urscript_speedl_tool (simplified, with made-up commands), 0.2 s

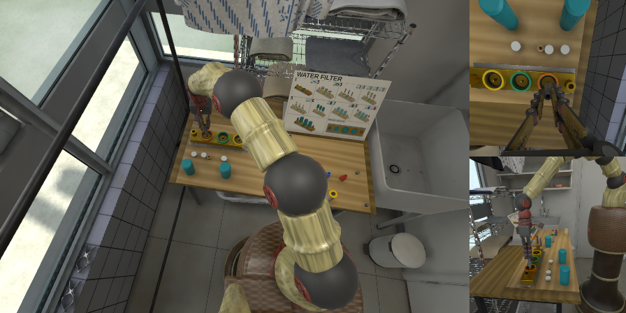R -143 924 623, 0 100 0, -100 0 5, 15. Base. Camera 1069, 0 90 44, 100 0 0

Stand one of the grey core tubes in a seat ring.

speedl(in_tool([0.003, -0.001, 0.014, 0.00, 0.00, 0.00]), a=5)
rq_move(255)
set_base([0.000, 0.000, 0.00])
